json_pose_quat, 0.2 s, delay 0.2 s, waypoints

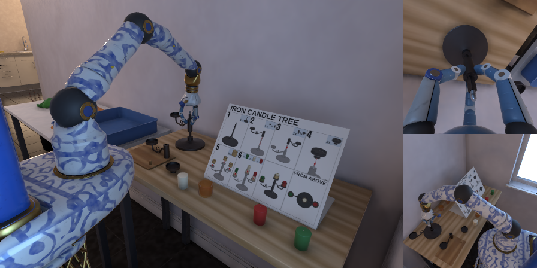R 633 -27 127, 7 11 -99, 46 88 13, 18, tips 0 -17 145, 15 9 147, -14 9 147. Base. Camera -354 -584 511, 83 42 -37, 45 -89 1
{"arm": {"position": [0.633, -0.027, 0.127], "rotation": [0.021, 0.239, 0.969, 0.062], "gripper": 0.018, "thumb": [0.000, -0.017, 0.145], "index": [0.015, 0.009, 0.147], "middle": [-0.014, 0.009, 0.147]}, "base": [0.000, 0.000, 0.000]}

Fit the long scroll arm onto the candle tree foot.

{"arm": {"position": [0.633, -0.026, 0.098], "rotation": [0.022, 0.239, 0.968, 0.066], "gripper": 0.022, "thumb": [0.001, 0.008, 0.131], "index": [-0.021, -0.013, 0.115], "middle": [0.020, -0.012, 0.116]}}
